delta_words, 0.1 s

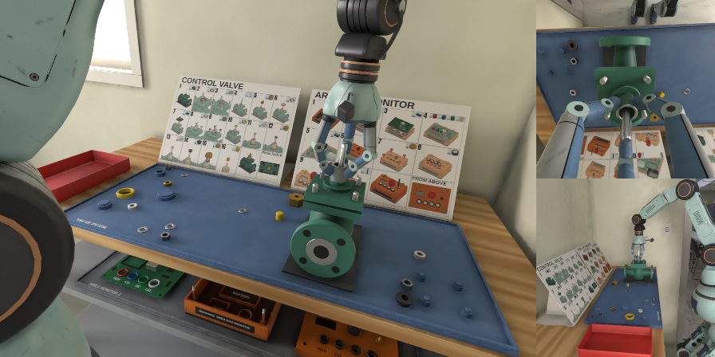R 142 193 494, -1 100 0, -63 -1 78, 22, tips 0 -17 145, 16 10 146, -18 11 146. Base. Camera 1238, 3 41 91, 100 -6 0

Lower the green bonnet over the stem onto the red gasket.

R right 0 close 15t500499500i499500500m501500500
